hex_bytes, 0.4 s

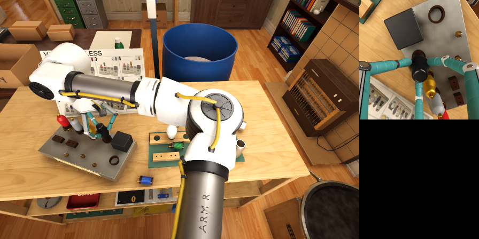R -271 547 354, -5 100 0, -94 -4 -34, 34, tips 0 -22 198, 20 12 199, -21 12 200. Base. Camera 674, 4 80 60, 100 -4 0

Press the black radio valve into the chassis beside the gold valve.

80B7FB8CB800800800E42800800800800800800800800800800800800
